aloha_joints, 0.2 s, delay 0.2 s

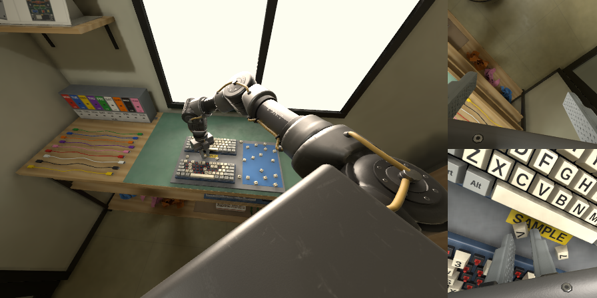R joints 86 14 -125 61 -62 20 -41, 586 -223 812, -15 0 -99, 3 -100 0, 20. L joints -19 136 22 110 -69 39 134, 432 450 1195, 0 0 -100, 0 100 0, 110. Torso joints 767. Head -33 50. Camera 115 -41 1458, 54 -35 -77, -54 -84 0
[-0.333, 2.381, 0.392, 1.914, -1.203, 0.678, 2.347, 1.00, 1.508, 0.237, -2.175, 1.065, -1.085, 0.346, -0.709, 0.19, 0.767, -0.569, 0.874]

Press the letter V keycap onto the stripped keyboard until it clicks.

[-0.333, 2.381, 0.392, 1.914, -1.203, 0.678, 2.347, 1.00, 1.518, 0.243, -2.170, 1.080, -1.091, 0.344, -0.704, 0.08, 0.767, -0.568, 0.874]
